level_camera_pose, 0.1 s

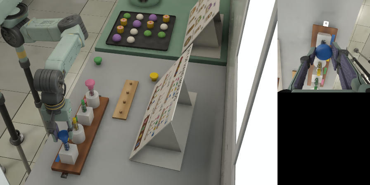R -281 921 764, 0 100 0, -100 0 5, 37. Base. Camera 1081, -2 69 72, 100 2 0
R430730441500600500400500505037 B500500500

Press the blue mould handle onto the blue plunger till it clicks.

R430733441500600500400500505028
